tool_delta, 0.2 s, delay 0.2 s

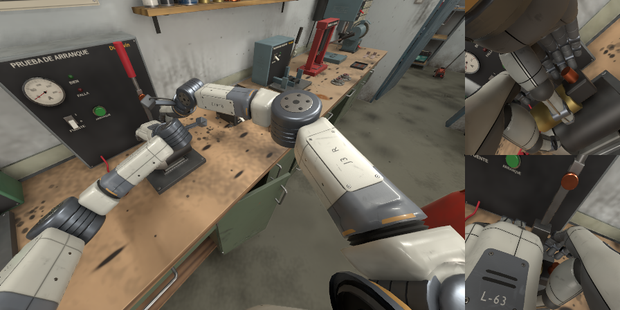R -228 368 441, -25 96 -11, -62 -7 78, 69, tips 15 4 124, 21 88 125, 4 88 125, -12 88 121, -28 96 107. L -261 384 402, -35 92 18, 65 38 -66, 69, tips 15 -5 125, 21 -89 126, 4 -89 126, -13 -89 121, -27 -89 109. Camera 1372, 0 74 68, 100 0 0

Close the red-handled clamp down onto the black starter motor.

R470485419500500500499t500500500i500500500m500500500r500500500l500495502 L499494460495526498492t500493500i500504500m500505500r500505500l500503500
